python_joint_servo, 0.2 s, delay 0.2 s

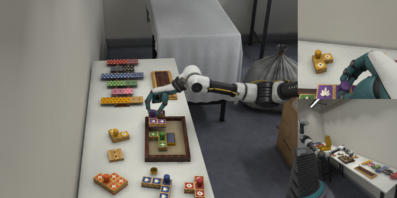R joints 24 50 85 47 -51 33, 589 -529 97, 37 28 -89, 84 -50 20, 15, tips 15 31 124, 23 61 125, 7 61 125, -11 42 56, -22 42 51. Torso joints 270. Base. Camera 836 897 1034, -14 -84 -52, -99 16 -1
arm.servo_j([0.414, 0.875, 1.485, 0.825, -0.890, 0.580])
arm.gripper.move(0.015)
arm.move_thumb(0.015, 0.031, 0.124)
arm.move_index(0.023, 0.061, 0.125)
arm.move_middle(0.007, 0.061, 0.125)
arm.move_ring(-0.011, 0.042, 0.056)
arm.move_little(-0.022, 0.042, 0.051)
torso.move(0.270)
base.move(0.000, 0.000, 0.000)

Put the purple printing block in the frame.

arm.servo_j([0.438, 0.836, 1.460, 0.769, -0.936, 0.578])
arm.gripper.move(0.001)
arm.move_thumb(0.016, 0.043, 0.120)
arm.move_index(0.023, 0.056, 0.123)
arm.move_middle(0.006, 0.055, 0.122)
arm.move_ring(-0.010, 0.042, 0.056)
arm.move_little(-0.021, 0.041, 0.051)
